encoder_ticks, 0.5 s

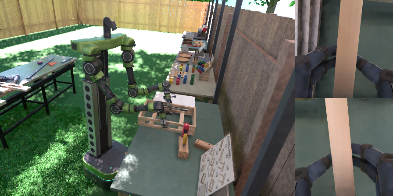R joints -22 25 81 39 -87 90, 620 65 888, 29 10 -95, 33 -94 1, 12, tips 0 -15 143, 12 15 145, -12 15 145. L joints 29 3 111 43 -100 87, 511 369 887, 29 11 -95, 34 -94 0, 12, tips 0 15 144, 12 -14 146, -12 -14 146. Torso joints 628. Base. Camera 1194 -1224 1867, -46 76 -46, 84 54 6
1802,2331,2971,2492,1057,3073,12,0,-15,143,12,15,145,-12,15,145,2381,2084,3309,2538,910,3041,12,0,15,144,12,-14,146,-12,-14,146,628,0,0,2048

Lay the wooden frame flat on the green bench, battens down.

1805,2319,2884,2502,1133,3006,0,0,22,119,12,-14,129,-12,-17,128,2382,2060,3230,2530,985,2969,0,0,-21,120,12,18,128,-12,18,128,628,0,0,2048
